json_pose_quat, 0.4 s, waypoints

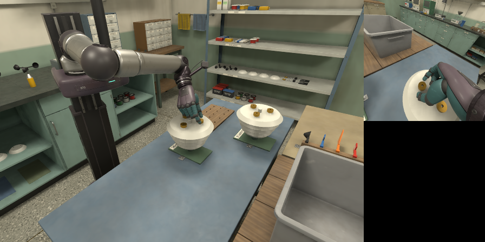R 485 306 169, 33 27 -90, 68 -74 3, 22, tips 15 21 124, 15 71 126, 6 44 70, -10 41 61, -22 40 55. Base. Camera 1017 -152 577, -70 49 -51, 59 81 -3
{"arm": {"position": [0.485, 0.306, 0.169], "rotation": [0.065, -0.907, -0.358, -0.210], "gripper": 0.022, "thumb": [0.015, 0.021, 0.124], "index": [0.015, 0.071, 0.126], "middle": [0.006, 0.044, 0.070], "ring": [-0.010, 0.041, 0.061], "little": [-0.022, 0.040, 0.055]}, "base": [0.000, 0.000, 0.000]}

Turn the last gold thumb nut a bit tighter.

{"arm": {"position": [0.484, 0.306, 0.185], "gripper": 0.019, "thumb": [0.015, 0.022, 0.124], "index": [0.015, 0.070, 0.126], "middle": [0.006, 0.043, 0.073], "ring": [-0.010, 0.040, 0.066], "little": [-0.021, 0.039, 0.059]}}
